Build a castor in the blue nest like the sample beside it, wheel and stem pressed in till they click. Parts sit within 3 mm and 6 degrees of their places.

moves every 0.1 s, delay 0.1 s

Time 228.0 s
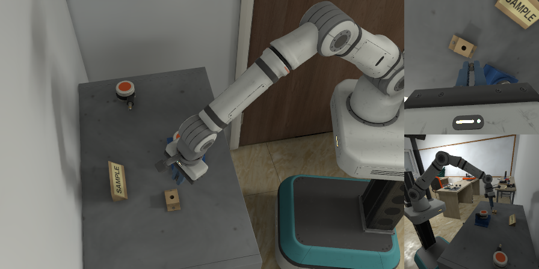C551 R482753418476596512430475567009e567654454

R519494524529476493500
R518494524528475493500
R518495523528475493500
R518495523528475493500
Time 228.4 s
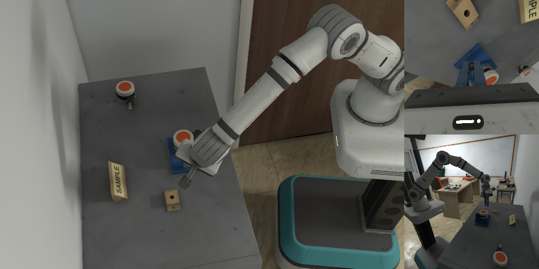C551 R491750430474586544409462519009e572652449

R517496522527475493500
R516496521526475494500
R516496521526474494500
R516497521526474494500
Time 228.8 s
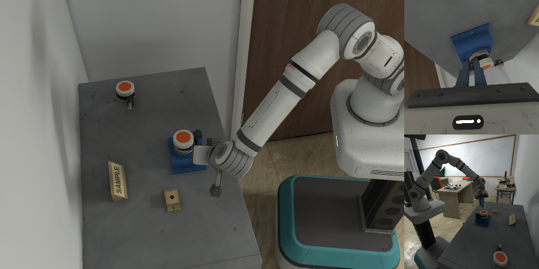C551 R498748439460567563408473471009e577649447

R515497520525473495500
R515498519524472495500
R515499519524472495500
R514500519523472496500
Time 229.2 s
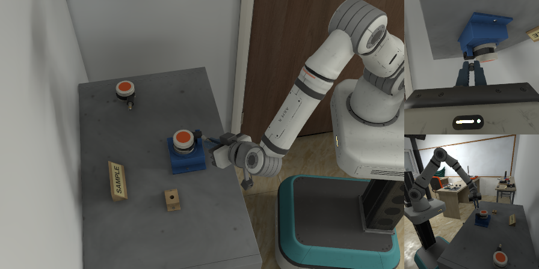C551 R504747448438547563428497431009e582645448

R513501519522470497500
R513502519521469497500
R512505519520468497500
R509509517518468498500
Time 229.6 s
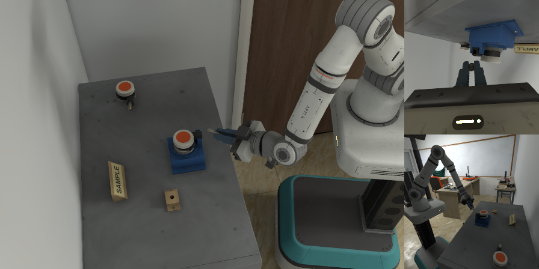C551 R510748456416533544464526410009e583642452

R503513514515469498500
R496516510513471498500
R491514503510475499500
R490511498507480500500
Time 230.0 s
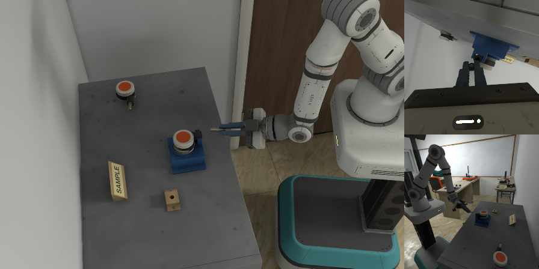C551 R510753462406530515500544410009e576644459

R493505496503488500500
hold
hold
hold
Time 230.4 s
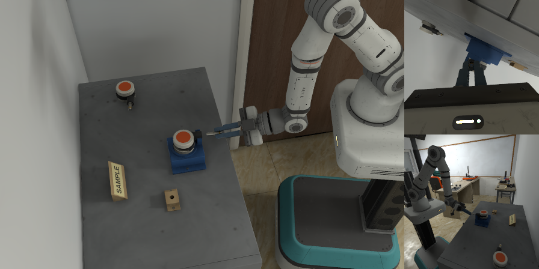C551 R508756461404530498517550415009e570646465

R498500501
R495500501
R494500500
R493499499
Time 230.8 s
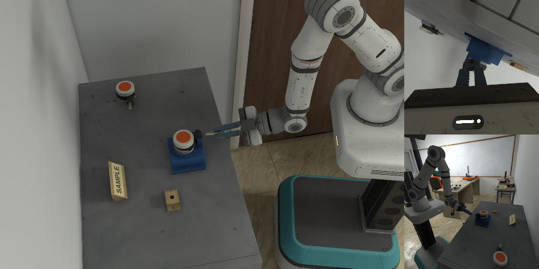C551 R507756461404530498517550415009e569646465

R493499499
R493500499
R492500499
R491500499
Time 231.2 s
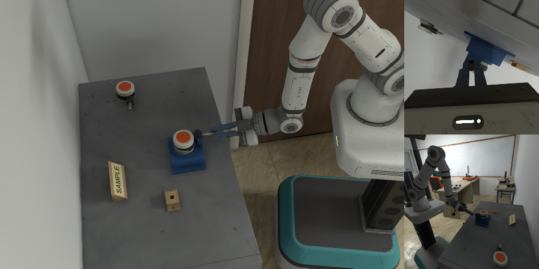C551 R503756460404530498517549415009e569647466

R490499498
R490500498
R489500498
R490500498
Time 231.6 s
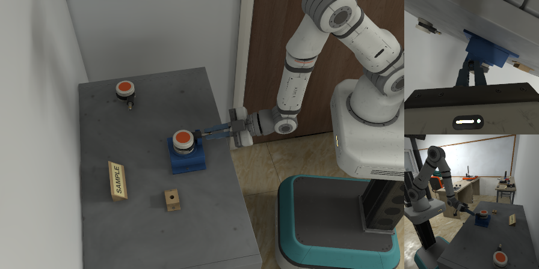C551 R499756460404529498517549415009e568647466

R492499498
R494500498
R499500499
R504500500
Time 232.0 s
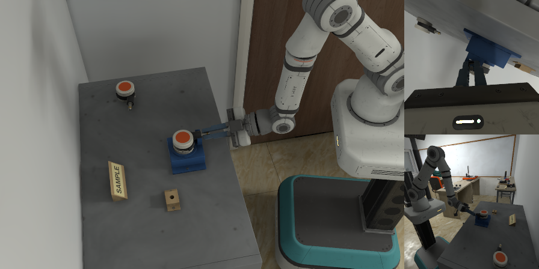C551 R499756460405530499517550415009e568647467

R505500500
hold
hold
R500500500500500500512
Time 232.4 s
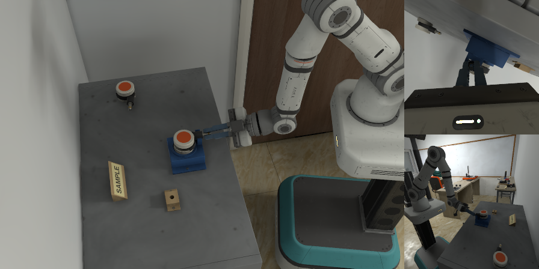C551 R499756460404529499516549415009e568647466

R499500499
R499499499
hold
hold
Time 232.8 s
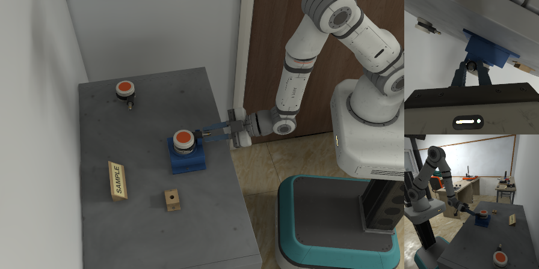C551 R499756459404529499516550415021e568647466

hold
R509494499500500500540
R519486497500500500540
R523474489500500500540
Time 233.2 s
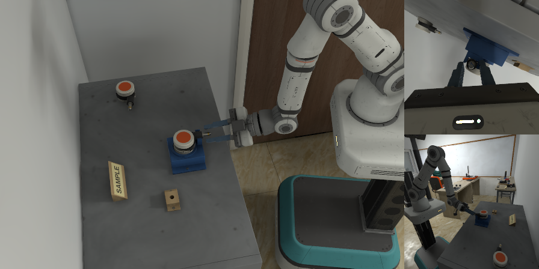C551 R501754459404530499516549415035e569646466

R520466482500500500540
R516461479500500500540
R513461481500500500540
R508465486500500500534
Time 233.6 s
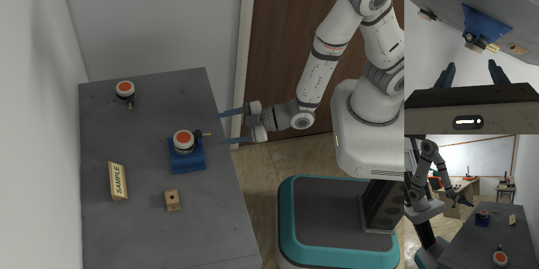C551 R510738451404529499516549415075e590632467

R504473491
R501485496
hold
R500499500
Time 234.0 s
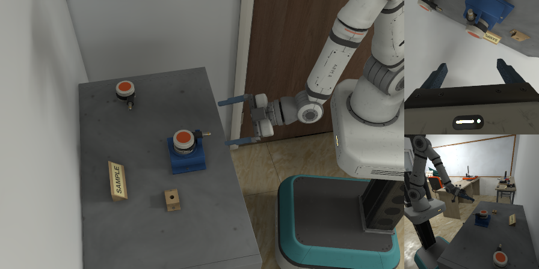C551 R511731449404530499517549415100e597628470

hold
hold
hold
hold
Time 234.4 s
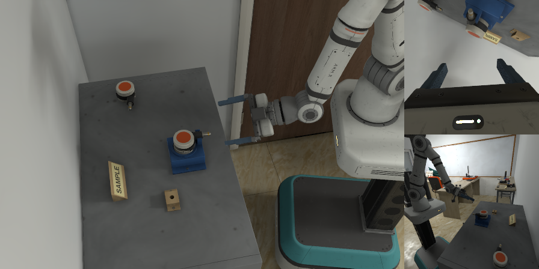C551 R511731449404530499517549415100e598628470

hold
R500500500
hold
hold
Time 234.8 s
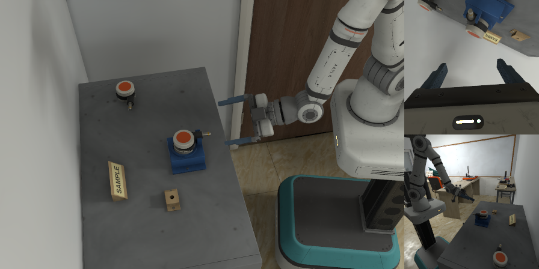C551 R511731449404530499517549415100e598628470

hold
hold
hold
hold
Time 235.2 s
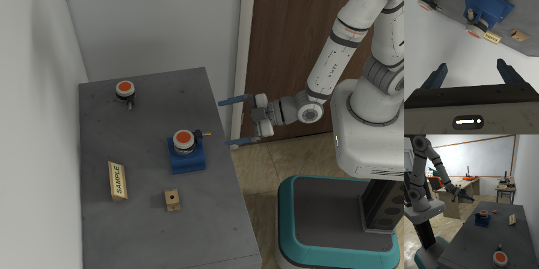C551 R511731449404530499517549415100e598628470

done
